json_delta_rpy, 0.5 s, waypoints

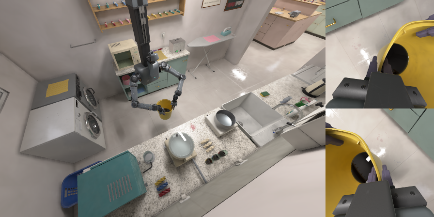R 513 -80 612, 21 35 -91, 73 -68 -10, 17. L 514 81 612, 20 -36 -91, -73 -67 10, 17. Base. Camera 1225 -574 2045, -47 31 -83, 58 81 -3

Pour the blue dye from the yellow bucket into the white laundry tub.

{"right": {"position": {"x": 0.6, "y": 0.7, "z": 48.8}, "rotation": {"roll": 1.5, "pitch": 1.7, "yaw": -0.2}, "grip": 0.00}, "left": {"position": {"x": 0.1, "y": -0.7, "z": 49.8}, "rotation": {"roll": -1.3, "pitch": 1.3, "yaw": 1.1}, "grip": 0.00}, "base": {"forward": 0.2, "left": 0.0, "turn_left": 0.0}}
